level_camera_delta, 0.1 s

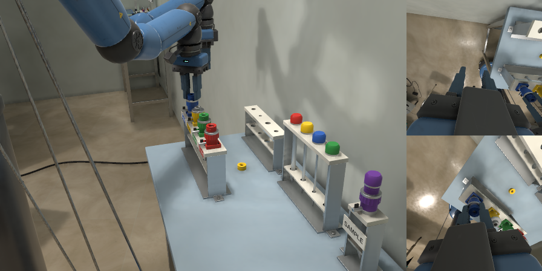R -50 389 1112, 0 100 0, 91 0 -41, 25. L -10 358 1337, -1 100 0, 17 0 -98, 40. Base. Camera 584, -2 43 90, 100 4 0

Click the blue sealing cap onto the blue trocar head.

R500498499500500500475 L499500499500500500500 B500500500
